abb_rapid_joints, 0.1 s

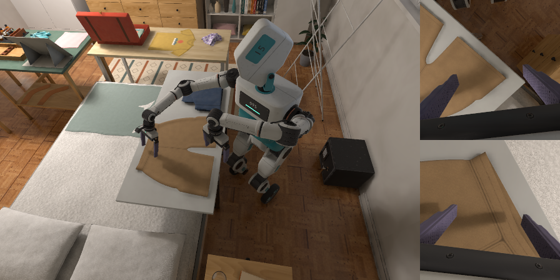R joints 69 46 -67 59 -105 71 7, 645 -398 832, 31 7 -95, 6 -100 -6, 128. L joints 125 13 -107 86 -56 85 -114, 440 26 1059, 0 0 -100, 0 100 0, 128. Torso joints 336. Base. Camera 872 529 2039, -37 -47 -80, -75 66 -4
T_ROB_R: MoveAbsJ [69.2,46.1,-66.7,59.2,-105.3,70.9,7.3], vmax, fine, tool0;
T_ROB_R: g_MoveTo 128.0;
T_ROB_L: MoveAbsJ [125.1,13.4,-107.2,86.5,-55.6,85.4,-113.5], vmax, fine, tool0;
T_ROB_L: g_MoveTo 128.0;
Set_torso [335.6];
Set_base [0.0,0.0,0.0];

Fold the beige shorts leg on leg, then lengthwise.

T_ROB_R: MoveAbsJ [74.0,41.7,-74.9,57.7,-108.2,69.3,23.1], vmax, fine, tool0;
T_ROB_L: MoveAbsJ [125.1,13.4,-107.2,86.5,-55.5,85.3,-113.6], vmax, fine, tool0;
